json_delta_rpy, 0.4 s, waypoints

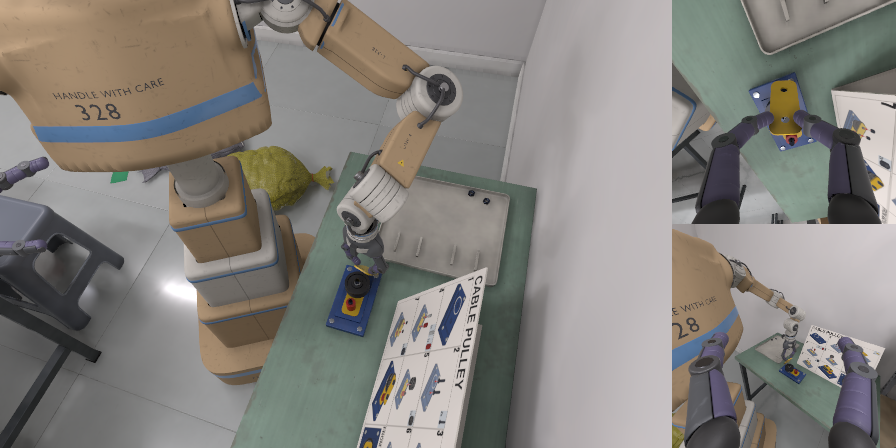R 301 -115 522, -13 99 -7, 99 13 0, 126, tips 0 -74 146, 0 74 147. L 289 338 101, 0 0 -100, 74 67 0, 22, tips 0 19 146, 0 -20 146. Base. Camera 735 254 993, -54 4 -84, 20 98 -8

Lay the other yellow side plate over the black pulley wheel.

{"right": {"position": {"x": 0.2, "y": -0.9, "z": -0.3}}, "left": {"position": {"x": 49.0, "y": -42.6, "z": -7.8}, "rotation": {"roll": 0.3, "pitch": 0.2, "yaw": 16.2}, "grip": 0.06, "thumb": {"thumb_x": 0.0, "thumb_y": -7.6, "thumb_z": -2.6}, "index": {"index_x": 0.0, "index_y": 12.0, "index_z": -4.1}}, "base": {"forward": 0.3, "left": 0.1, "turn_left": 0.0}}
